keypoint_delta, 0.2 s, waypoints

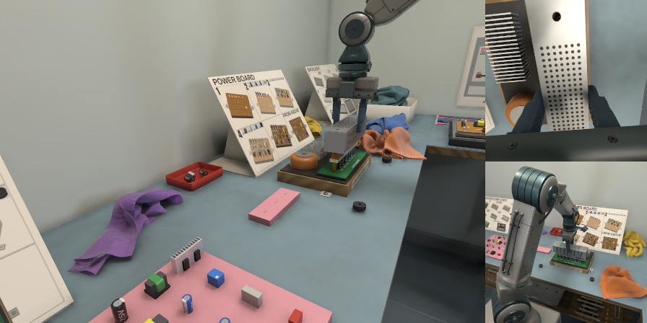R 262 169 690, 0 100 0, 81 0 -58, 48. Base. Camera 1105, -1 35 94, 100 4 0

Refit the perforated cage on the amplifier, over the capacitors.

R500527500506499496493500505 B500500500
